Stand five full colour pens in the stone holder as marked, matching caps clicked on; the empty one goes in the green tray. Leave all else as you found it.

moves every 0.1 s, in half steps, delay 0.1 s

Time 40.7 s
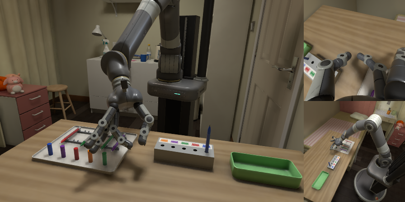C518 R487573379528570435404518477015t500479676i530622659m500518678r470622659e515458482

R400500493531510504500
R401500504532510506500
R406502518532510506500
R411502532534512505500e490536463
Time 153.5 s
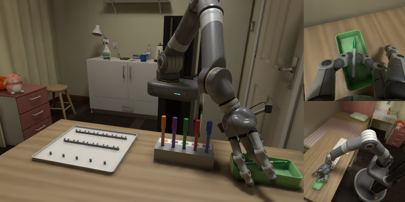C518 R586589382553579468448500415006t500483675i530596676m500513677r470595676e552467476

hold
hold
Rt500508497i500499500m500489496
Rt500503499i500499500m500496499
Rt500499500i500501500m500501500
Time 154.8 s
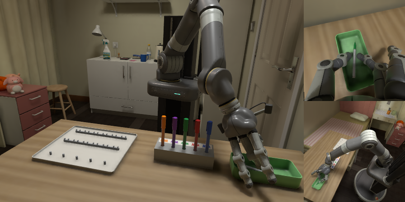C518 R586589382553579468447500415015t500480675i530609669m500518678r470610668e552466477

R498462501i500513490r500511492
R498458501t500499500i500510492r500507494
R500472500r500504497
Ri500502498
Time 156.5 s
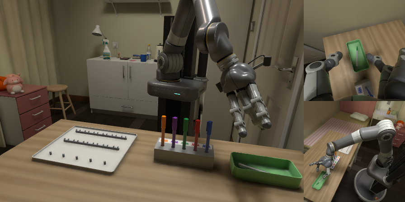C518 R583555391553578467447500415071t500452676i530624657m500546678r470625657e543450500

R496490511
R499496506
hold
hold
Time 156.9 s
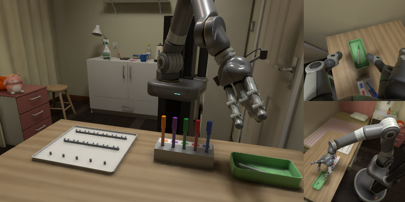C518 R582553393553579468447500415071t500452676i530624657m500546678r470625657e542449501

hold
hold
hold
hold
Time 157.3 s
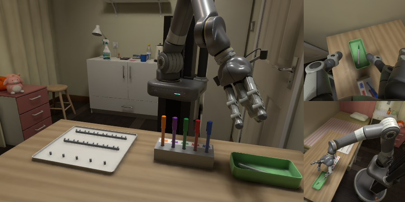C518 R582553393553579468448500415071t500452676i530624657m500546678r470625657e542449501

hold
hold
hold
hold
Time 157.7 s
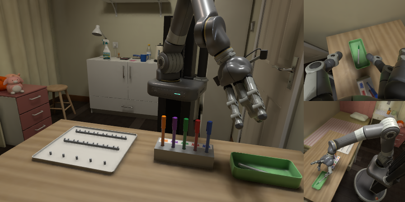C518 R582553393553579468448500415071t500452676i530624657m500546678r470625657e542449501

done
